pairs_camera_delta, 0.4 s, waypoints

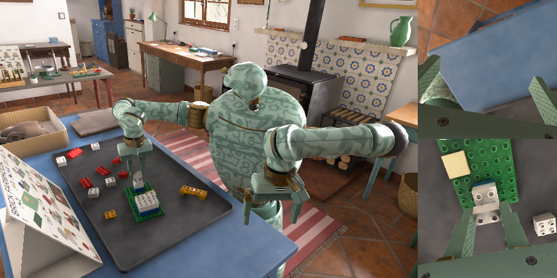R -260 123 1002, -5 89 45, -89 16 -42, 30. L 151 196 682, -5 89 45, -99 -1 -10, 110. Base. Camera 664, 4 -89 -46

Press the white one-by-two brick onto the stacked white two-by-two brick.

R: position x=+0 y=+4 z=+2 rotation rx=+0.0 ry=+0.1 rz=+0.0 grip=-29 | L: position x=+0 y=+0 z=+0 rotation rx=-0.2 ry=+0.0 rz=+0.2 | base forward=+0 left=-1 turn_left=+0.0
